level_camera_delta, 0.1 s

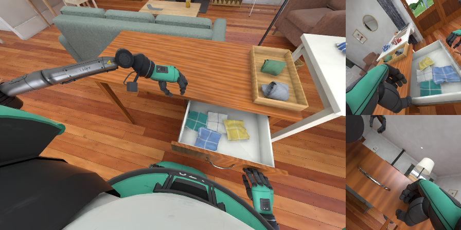R 311 600 19, 5 65 76, 2 -76 65, 23, tips 15 27 124, 21 66 125, 4 65 125, -13 66 122, -28 68 109. L 1 373 313, 26 96 2, -96 26 -8, 32, tips 15 -23 124, 21 -70 126, 4 -70 125, -12 -71 122, -28 -73 109. Base. Head 15 54. Camera 1277, -3 87 49, 100 3 0

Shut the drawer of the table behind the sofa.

R504500516500500500501t500500500m500502501r500500500l500500500 L500500500500500500499t500500500i500500500m500500500r500500500l500500500 B500500500
